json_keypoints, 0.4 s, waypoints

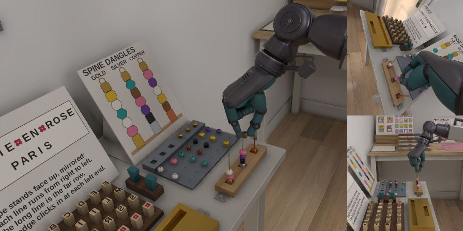R 612 251 909, -7 -3 -100, 46 88 -6, 0, tips 16 39 121, 16 61 122, 7 33 71, -8 29 65, -17 31 57. Base. Camera 186 635 1300, 76 -39 -51, -51 -85 -11
{"arm": {"points": [619.8, 254.6, 1028.3, 607.2, 241.8, 909.3, 616.5, 259.5, 908.1], "thumb": [15.9, 38.6, 121.4], "index": [16.2, 61.1, 122.0], "middle": [6.7, 32.7, 71.2], "ring": [-7.6, 29.1, 64.8], "little": [-16.9, 31.0, 57.3]}, "base": [0.0, 0.0, 0.000]}

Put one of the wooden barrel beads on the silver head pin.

{"arm": {"points": [622.6, 256.8, 1019.3, 609.9, 243.9, 900.3, 619.2, 261.6, 899.0], "thumb": [17.6, 46.8, 118.3], "index": [17.2, 53.9, 120.2], "middle": [6.7, 32.5, 71.7], "ring": [-7.8, 29.3, 63.6], "little": [-15.8, 31.3, 57.7]}, "base": [0.0, -0.1, 0.000]}
